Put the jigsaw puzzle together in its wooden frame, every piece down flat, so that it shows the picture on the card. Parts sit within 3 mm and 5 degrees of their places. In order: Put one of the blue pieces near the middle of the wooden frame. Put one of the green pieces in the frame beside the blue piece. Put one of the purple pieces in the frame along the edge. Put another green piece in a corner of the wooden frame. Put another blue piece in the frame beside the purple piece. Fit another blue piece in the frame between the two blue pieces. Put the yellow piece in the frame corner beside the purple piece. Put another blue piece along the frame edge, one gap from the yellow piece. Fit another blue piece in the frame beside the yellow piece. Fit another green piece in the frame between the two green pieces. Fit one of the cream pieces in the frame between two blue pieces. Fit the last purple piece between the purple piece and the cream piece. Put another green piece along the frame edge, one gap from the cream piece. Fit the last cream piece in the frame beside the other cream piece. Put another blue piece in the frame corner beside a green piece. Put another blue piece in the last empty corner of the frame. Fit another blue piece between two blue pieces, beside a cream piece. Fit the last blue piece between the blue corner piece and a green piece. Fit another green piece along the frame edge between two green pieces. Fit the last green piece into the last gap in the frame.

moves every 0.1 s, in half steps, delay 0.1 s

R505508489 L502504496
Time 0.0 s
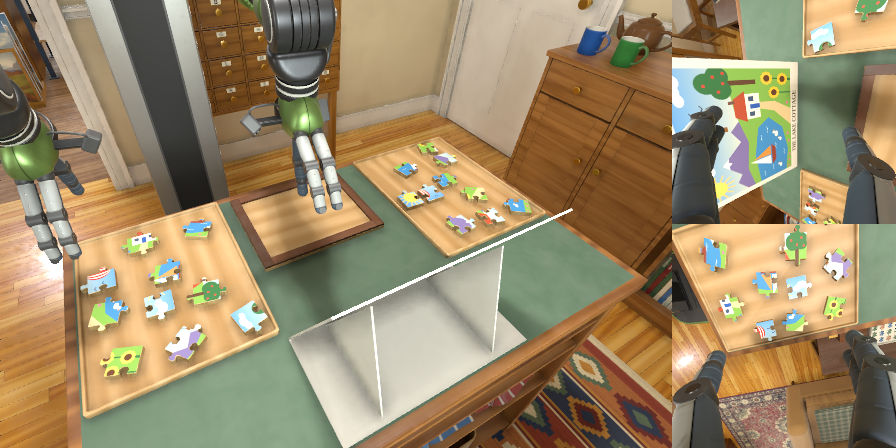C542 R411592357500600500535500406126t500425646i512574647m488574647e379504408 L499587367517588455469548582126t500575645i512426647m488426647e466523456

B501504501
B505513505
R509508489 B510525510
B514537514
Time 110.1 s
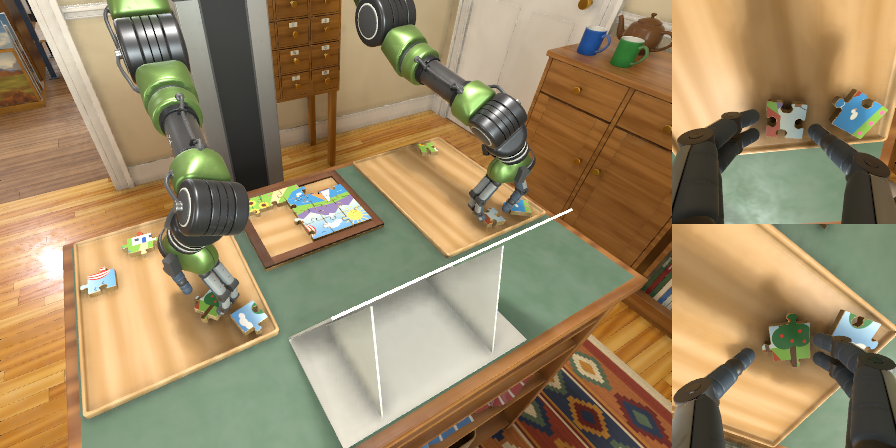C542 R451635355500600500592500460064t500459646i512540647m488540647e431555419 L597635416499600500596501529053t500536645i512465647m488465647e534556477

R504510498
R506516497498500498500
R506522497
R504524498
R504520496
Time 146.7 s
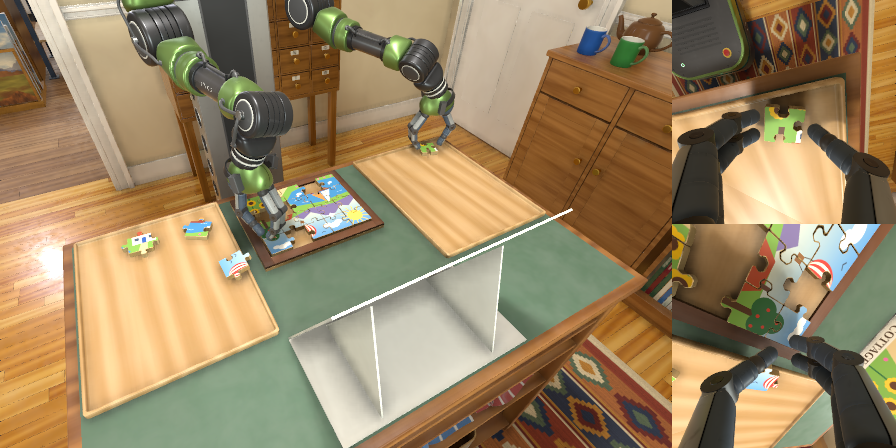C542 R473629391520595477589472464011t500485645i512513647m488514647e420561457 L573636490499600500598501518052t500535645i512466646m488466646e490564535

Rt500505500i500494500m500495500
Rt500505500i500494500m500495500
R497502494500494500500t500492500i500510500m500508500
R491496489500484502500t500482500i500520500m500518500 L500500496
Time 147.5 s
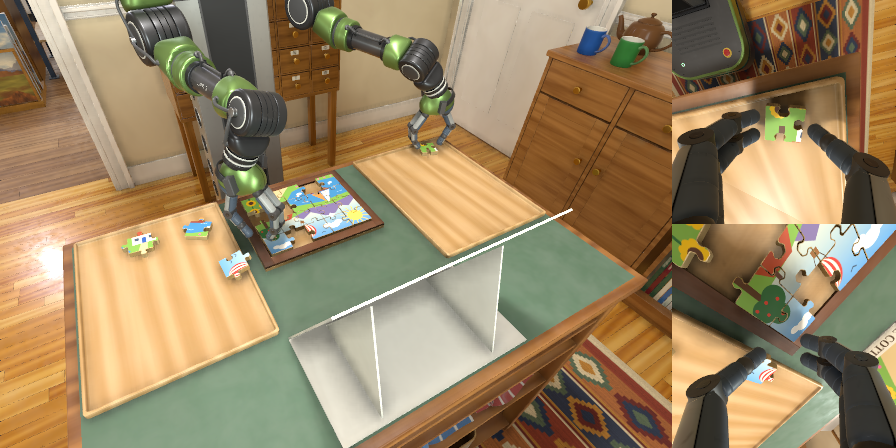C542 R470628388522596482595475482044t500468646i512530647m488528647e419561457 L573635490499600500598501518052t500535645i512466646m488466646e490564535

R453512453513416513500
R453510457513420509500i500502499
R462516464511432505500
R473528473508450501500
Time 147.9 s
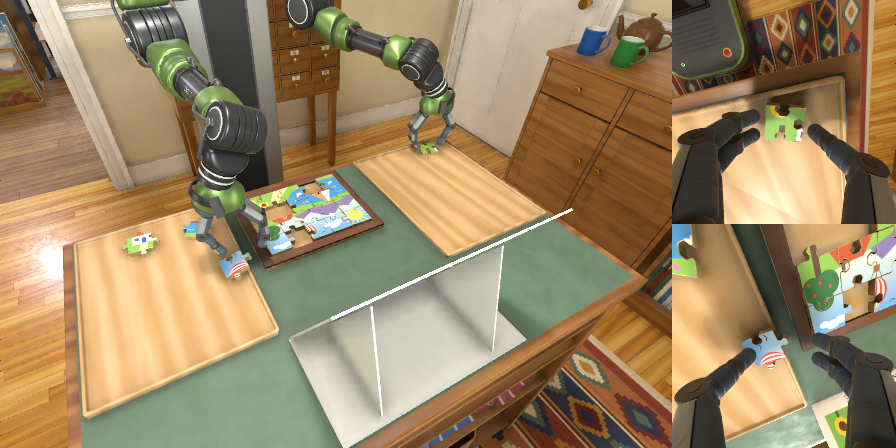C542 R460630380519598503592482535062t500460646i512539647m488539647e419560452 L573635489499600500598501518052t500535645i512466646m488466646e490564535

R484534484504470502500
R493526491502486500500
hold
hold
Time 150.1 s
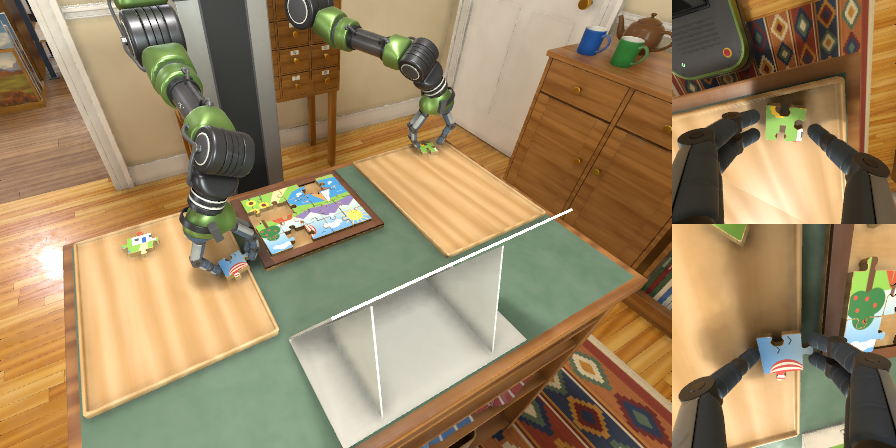C542 R458637378517598510584481551052t500465646i512534646m488534647e419559449 L573635490499600500598501518052t500535645i512466646m488466646e490564535

Rt500504499i500498500m500498499
Rt500506499i500496500m500496499
hold
Rt500506499m500495499
Ri500496499
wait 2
R502496498
R502486498
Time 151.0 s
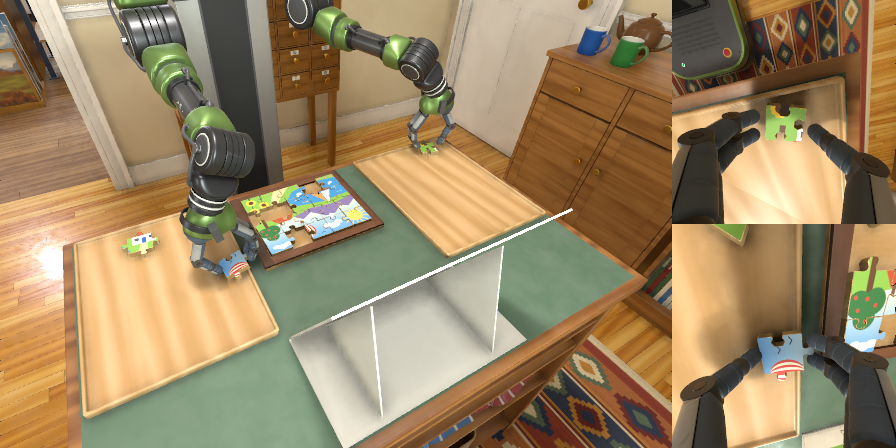C542 R458637378517598510584481551049t500467645i512533646m488533646e419559449 L573635490499600500598501518052t500535645i512466646m488466646e490564535

R502474498
R504470498500498500500
R513470505496484500500
R526478513492464501500
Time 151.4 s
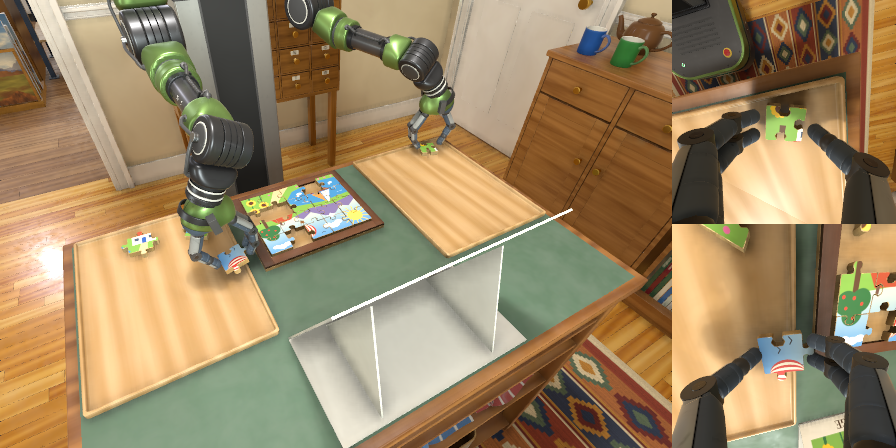C542 R458632378517598510583481552049t500467645i512533646m488533646e419559450 L573635490499600500598501518052t500535645i512466646m488466646e490564535

R545490525488436503500
R562500536484414504500
R571508543482402504500
R573510544482396504500
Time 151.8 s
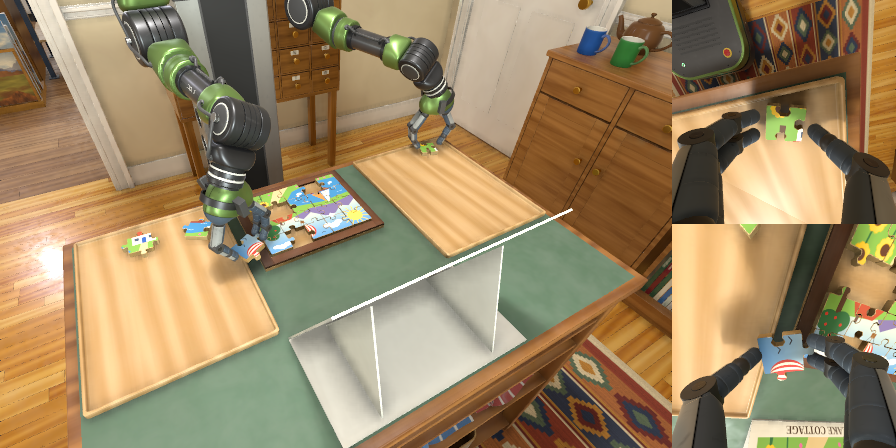C542 R468630384510599507549489586049t500467645i512533646m488533646e417561458 L573635490499600500598501518052t500535645i512466646m488466646e490564535

R573510544485396506500
R573510544489396507500
R569510541491402507500
R562512536492412505500
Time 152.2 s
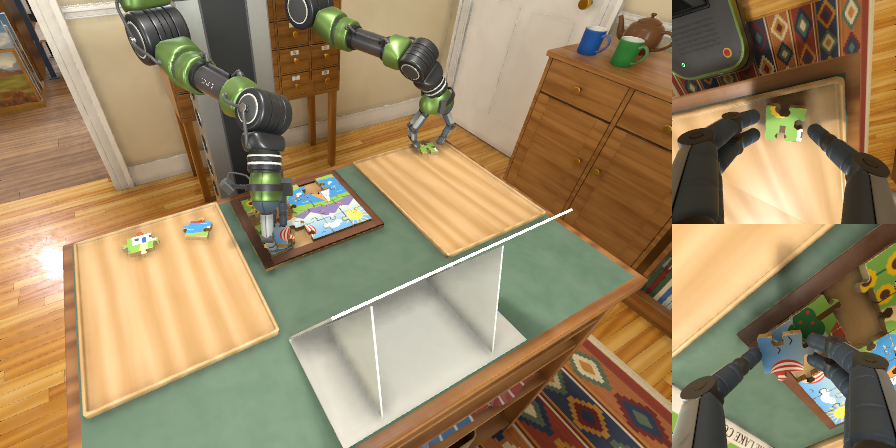C542 R479631392502600504495496600049t500467645i512533646m488533646e416562463 L573635490499600500598501518052t500535645i512466646m488466646e490564535

R547516527494432505500
R534520518498452502500
R519516508500474500500
hold
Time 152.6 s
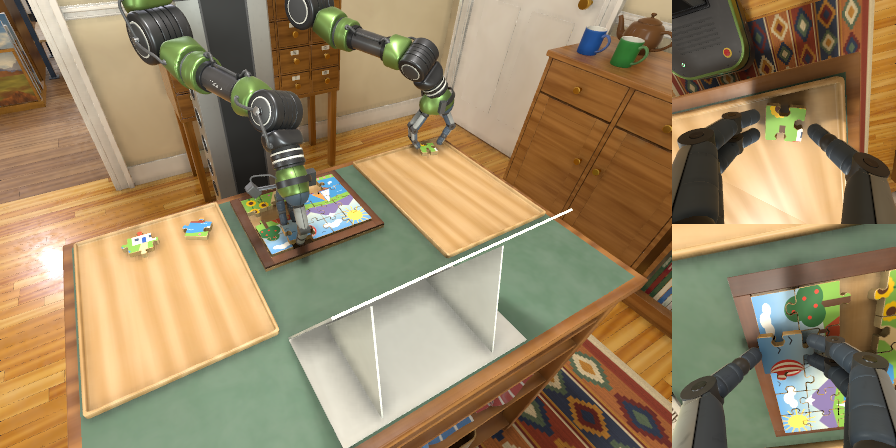C542 R487633396498600501456499590049t500467645i512533646m488533646e416563464 L573635490499600500598501518052t500535645i512466646m488466646e490564535

R502506500
R500506498500500500500
hold
hold
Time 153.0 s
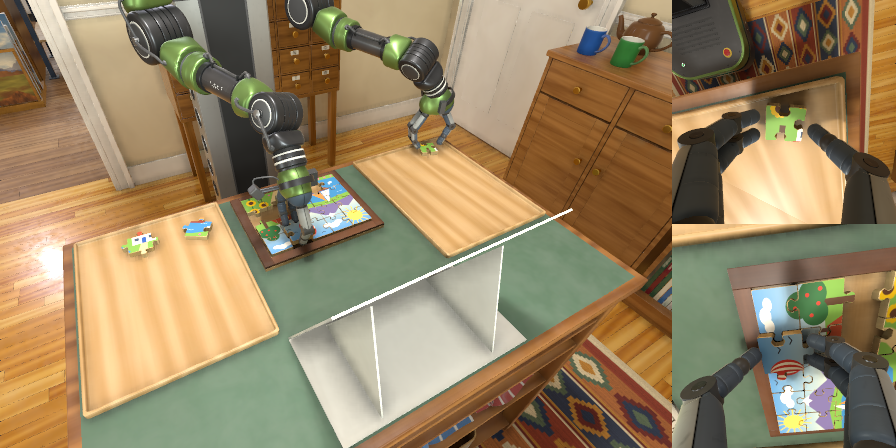C542 R488634397498600501454499589049t500467645i512533646m488533646e417562464 L573635490499600500598501518052t500535645i512466646m488466646e490564535

R502504498500500498500
hold
R502506498
R500508498
R500508498
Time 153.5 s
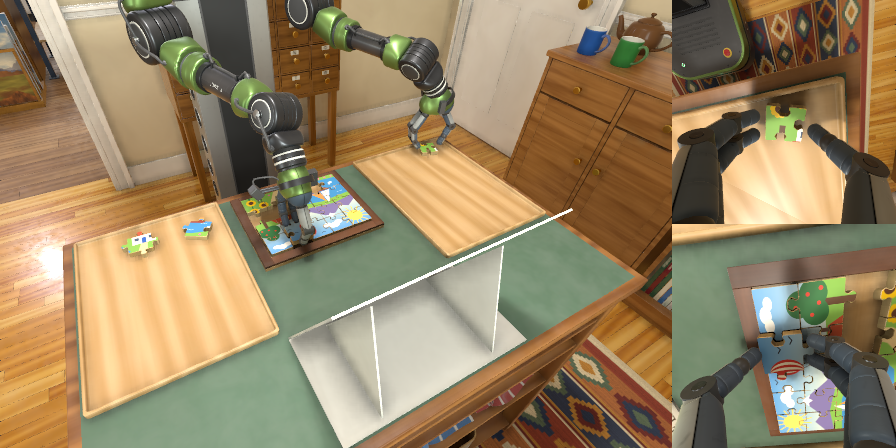C542 R488634397499600500454499589049t500467645i512533646m488533646e416563464 L573635490499600500598501518052t500535645i512466646m488466646e490564535

R500508498
hold
hold
hold
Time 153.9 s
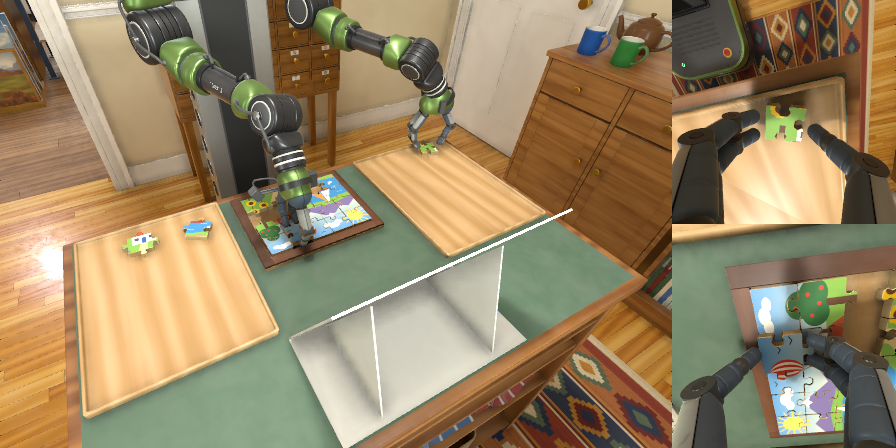C542 R488635397499600500454499589050t500466646i512533646m488533646e416563464 L573635490499600500598501518052t500535645i512466646m488466646e490564535

Rt500504500m500497500
Rt500501500i500499500m500499500
Rt500499500i500501500m500501500
Rt500498500i500502500m500502500
Rt500497500i500504500m500504500
Rt500497500
hold
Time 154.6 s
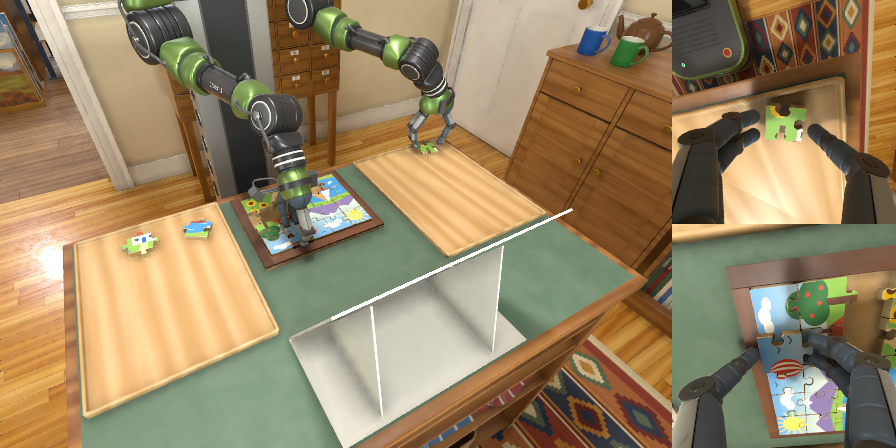C542 R488635397499600500454499589054t500464646i512535646m488535646e416563464 L573635490499600500598501518052t500535645i512466646m488466646e490564535

Rt500498500
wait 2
R502498498
R502490498t500504500i500496500m500496500
R504486498t500512500i500488500m500488500
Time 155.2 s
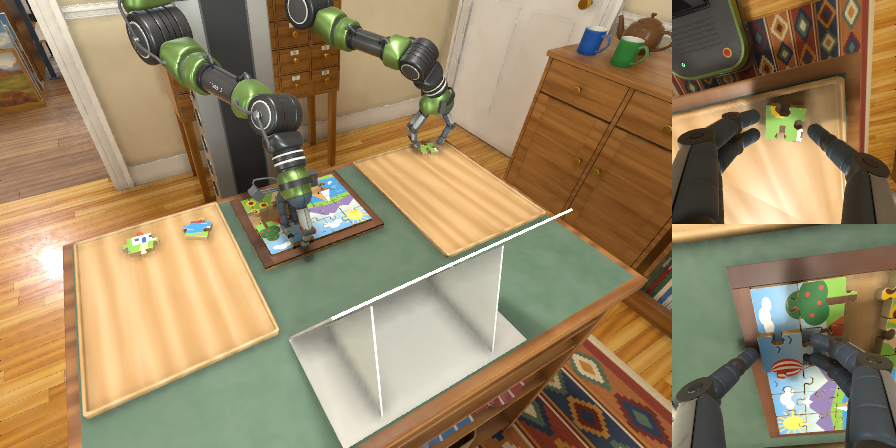C542 R488634397499600500454499589057t500462646i512537646m488537646e416563464 L573635490499600500598501518052t500535645i512466646m488466646e490564535

R504484496500498500500t500512500
R506486495t500512500i500488500m500488500
R504490496500498498500t500513500i500488500m500488500
Rt500508500i500492500m500492500
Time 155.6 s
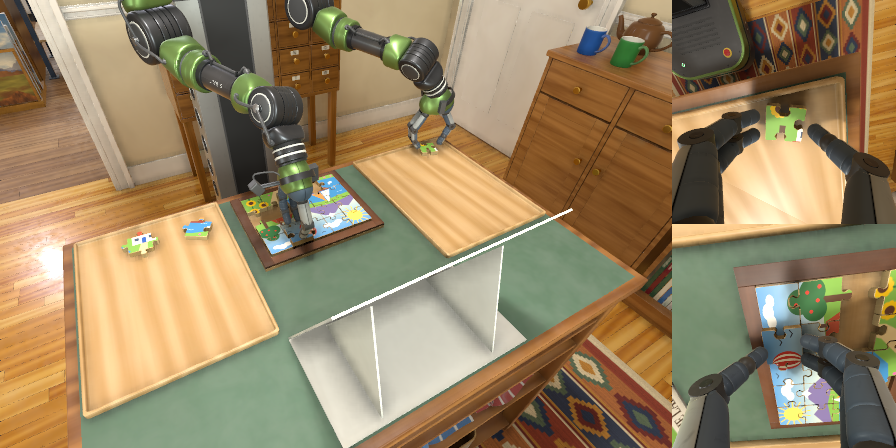C542 R489630397500600500453500588029t500477646i512523647m488523647e416563464 L573635490499600500598501518052t500535645i512466646m488466646e490564535

R502502498500498500500t500504498i500497499m500497499
Rt500503500i500497500m500497500
Rt500502500i500499500m500499500
Rt500505499i500496499m500496499
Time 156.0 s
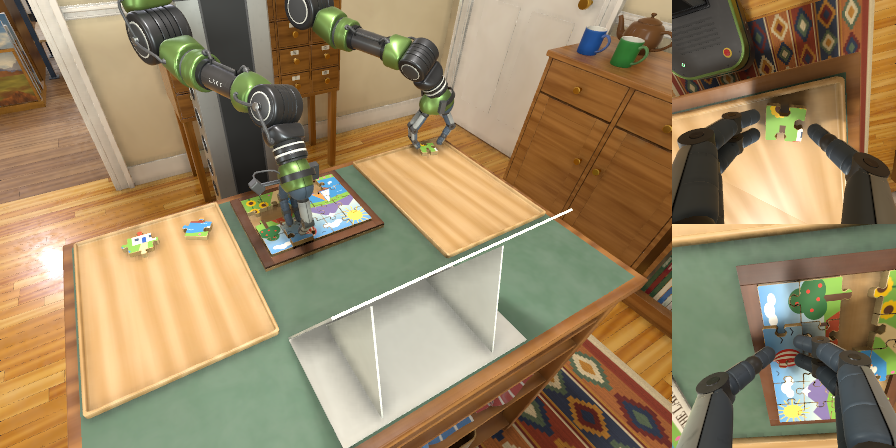C542 R489630397500600500452500588019t500482645i512518646m488518646e416563464 L573635490499600500598501518052t500535645i512466646m488466646e490564535

Rt500502500i500497500m500497500
Rt500502500i500498500m500498500
Rt500499501i500499501m500499501
Rt500502500i500499500m500499500
Rt500499500i500499500m500499500
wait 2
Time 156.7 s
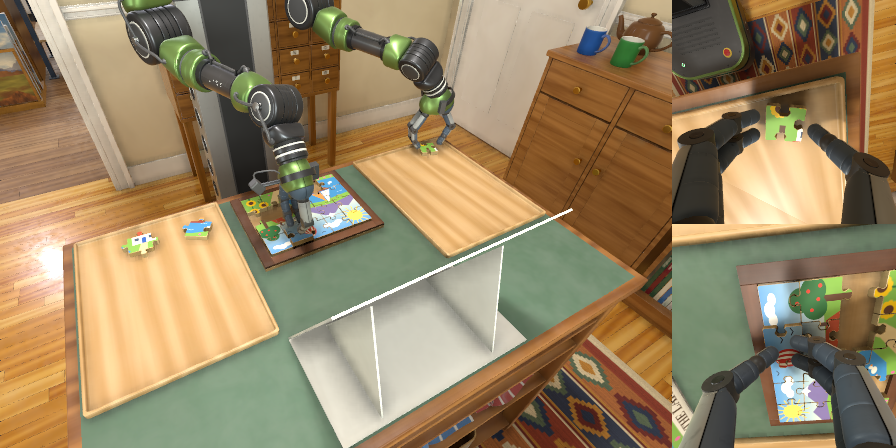C542 R489630397500600500452500588013t500485645i512515646m488515646e416563464 L573635490499600500598501518052t500535645i512466646m488466646e490564535

R500510496
R500516496
R500518496
R502516496
hold
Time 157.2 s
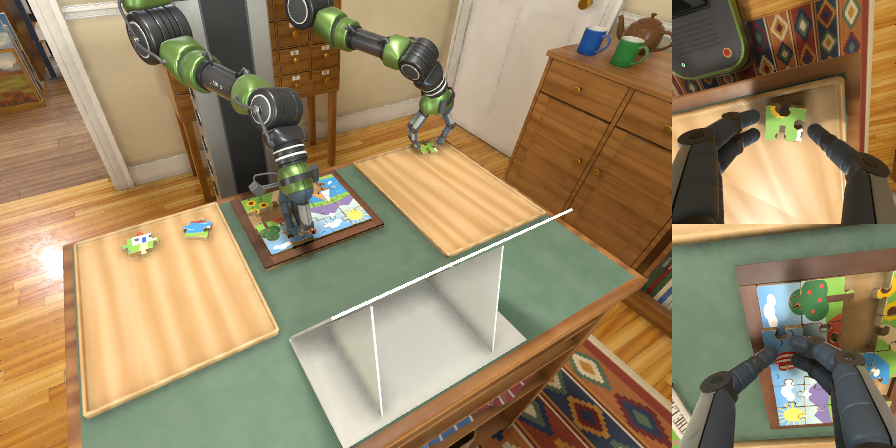C542 R489632397500600500452500588013t500484645i512515646m488515646e416563464 L573635490499600500598501518052t500535645i512466646m488466646e490564535

R502508500
R500508502
R498510502
R498510498
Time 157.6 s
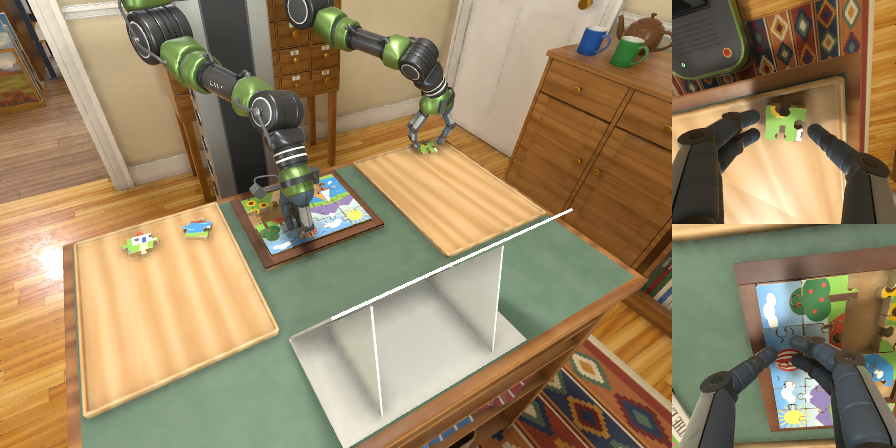C542 R489633397500600500452500588013t500484645i512515646m488515646e416563464 L573635490499600500598501518052t500535645i512466646m488466646e490564535

R497510494
R499510494
R504510496
R504510498
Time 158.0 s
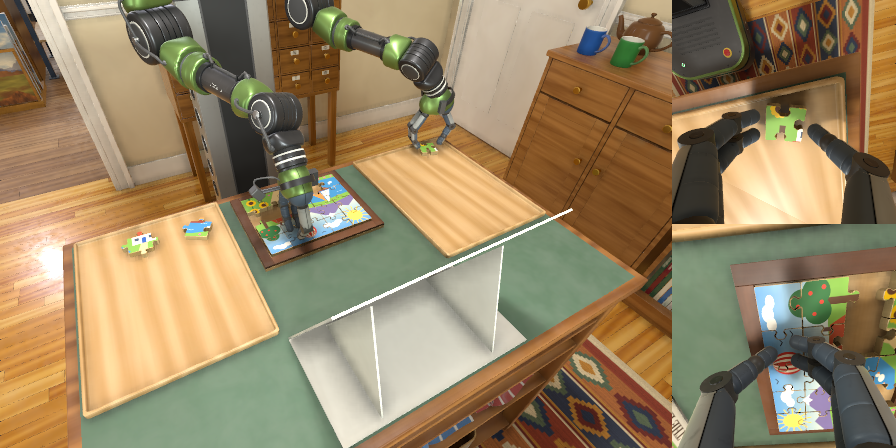C542 R488634397500600500452500588013t500484645i512515646m488515646e416563464 L573635490499600500598501518052t500535645i512466646m488466646e490564535

R502510498
hold
hold
R500496498
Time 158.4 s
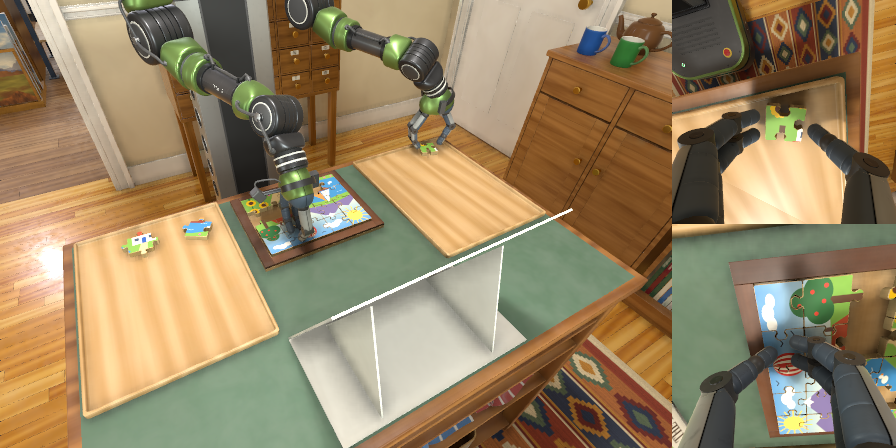C542 R489635397500600500452500588013t500484645i512515646m488515646e417562464 L573635490499600500598501518052t500535645i512466646m488466646e490564535

R500488498t500495500i500505500m500505500
R502486498t500487500i500513500m500513500
R502490498t500480500i500520500m500520500
Ri500517500m500517500
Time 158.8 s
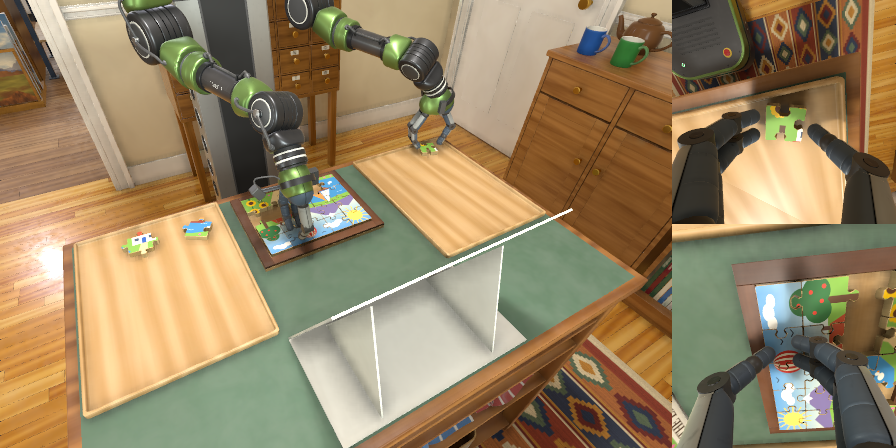C542 R489632397500600500452500588028t500477645i512522646m488522646e416563464 L573635490499600500598501518052t500535645i512466646m488466646e490564535

hold
hold
hold
hold
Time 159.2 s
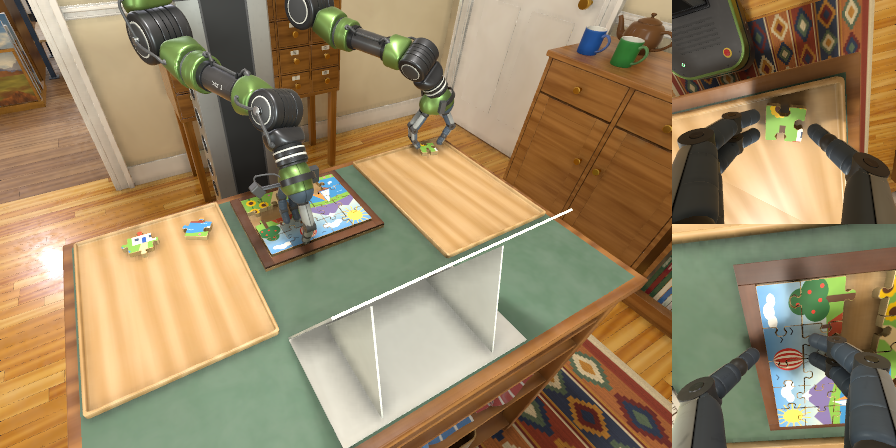C542 R489632397500600500452500588055t500464645i512535646m488535646e416563464 L573635490499600500598501518052t500535645i512466646m488466646e490564535

hold
R484498500500518500500t500493500i500507500m500507500
R464494502500538500500
R436494505500568500500
R414496507500592500500
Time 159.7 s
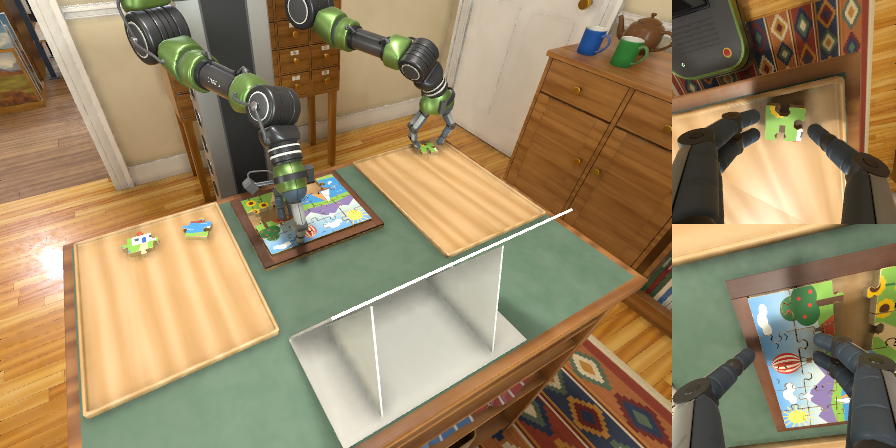C542 R485631397500600500465500594066t500458645i512541647m488541647e415563465 L573635490499600500598501518052t500535645i512466646m488466646e490564535

R396502509500610500500i500501500
R390504510500618500500
R386506510500622502500
R386508510500624502500
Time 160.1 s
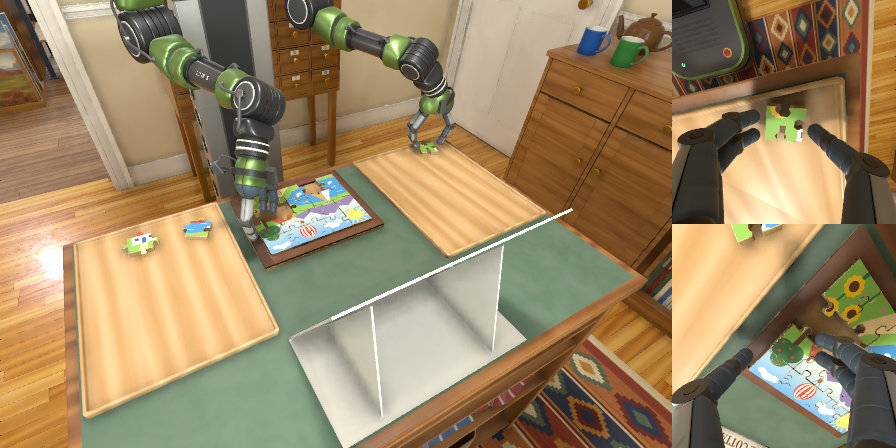C542 R467630399501600500531499595068t500457645i512542646m488542646e409564470 L573635490499600500598501518052t500535645i512466646m488466646e490564535

R386512510500624502500
R386514510502622502500
R392516510502614502500
R404516508502602502500
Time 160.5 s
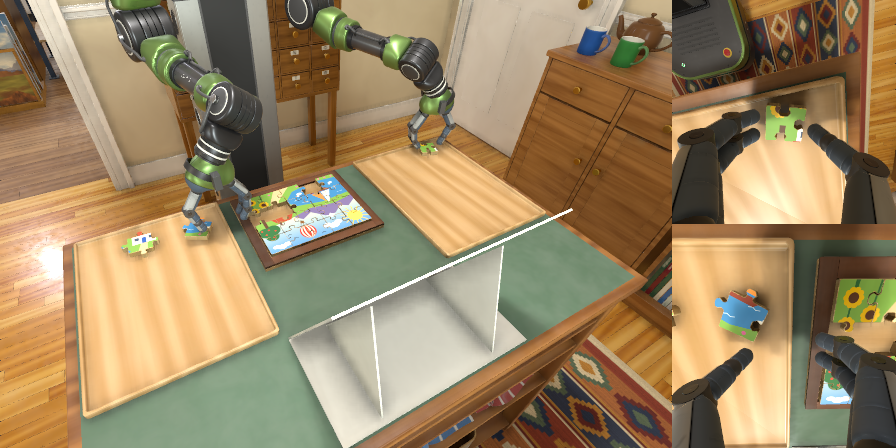C542 R446632402502600499588499548068t500457645i512542646m488542646e406564472 L573635490499600500598501518052t500535645i512466646m488466646e490564535

R426518508502580502500
R446520506502558502500
R470516503502532502500
R488510499502514502500
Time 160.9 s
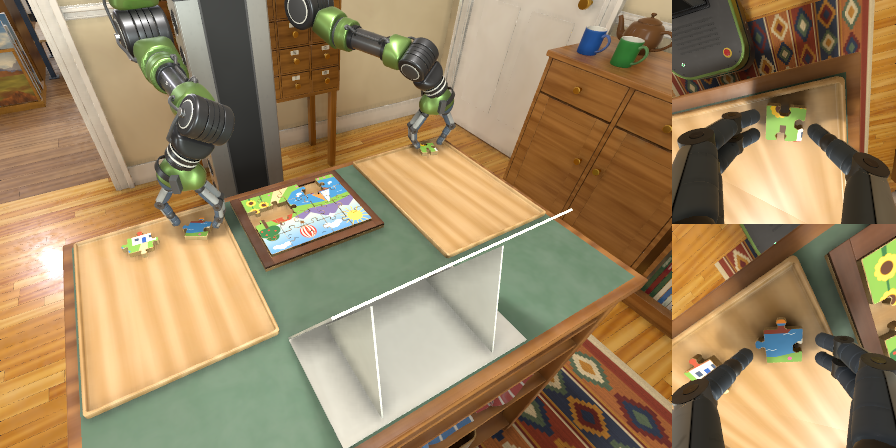C542 R433634403501600499600499502068t500457645i512542646m488542646e404564473 L573635490499600500598501518052t500535645i512466646m488466646e490564535

hold
hold
R502510498
R502516498
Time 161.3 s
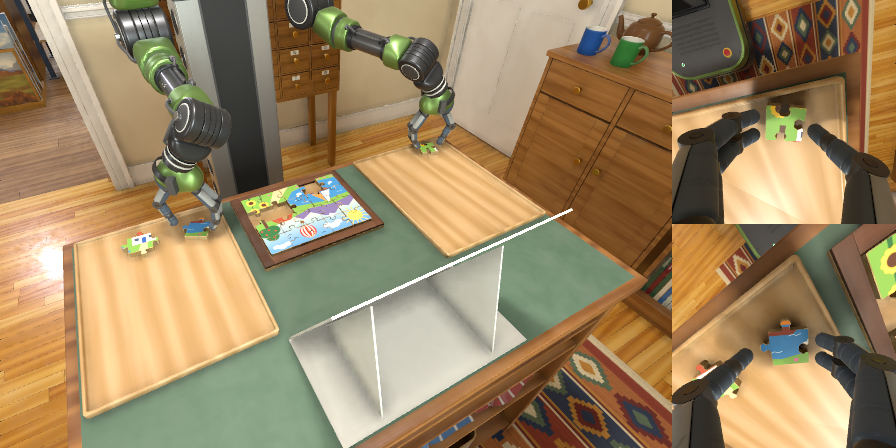C542 R433635403501600500600499499068t500457645i512542646m488542646e405564472 L573635490499600500598501518052t500535645i512466646m488466646e490564535

R502520498
R502520498t500503500i500497500m500497500
R502518498t500504500
R502514496i500497500m500497500
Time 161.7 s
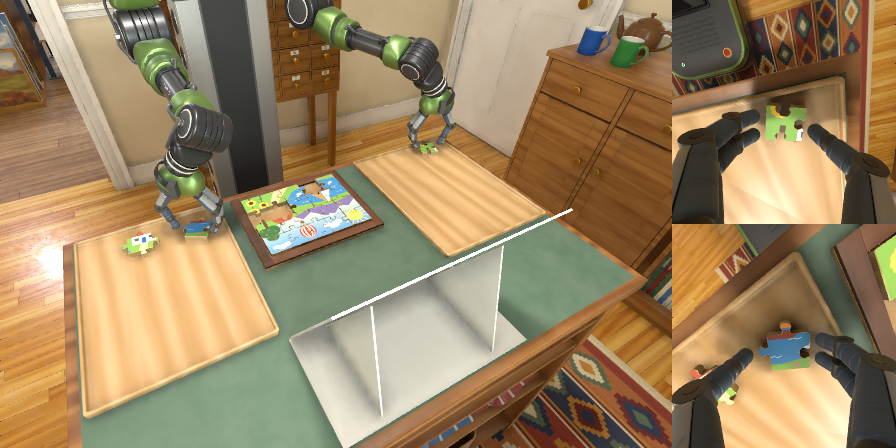C542 R433638403501600500600499499066t500458645i512541646m488541646e405564472 L573635490499600500598501518052t500535645i512466646m488466646e490564535

R502510496t500505500i500495500m500495500
Rt500505500i500495500m500495500
Rt500505500i500495500m500495500
Rt500500501i500499500m500499500
Rt500503500i500498500m500498500
